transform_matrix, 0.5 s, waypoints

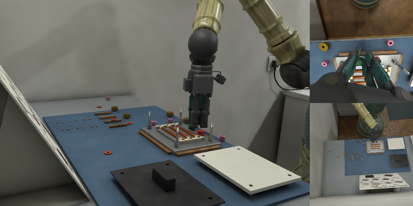R 664 -176 50, 0 0 -100, 45 89 0, 16. Base. Camera 1327 525 342, -56 -79 -24, -82 57 3
matrix: -0.892 0.453 -0.003 0.664 0.453 0.892 -0.002 -0.176 0.002 -0.003 -1.000 0.050; gripper: 0.016
base: 0.000 0.000 0.000

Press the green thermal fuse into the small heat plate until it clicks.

matrix: -0.892 0.453 -0.004 0.664 0.453 0.892 -0.001 -0.175 0.003 -0.003 -1.000 0.050; gripper: 0.027
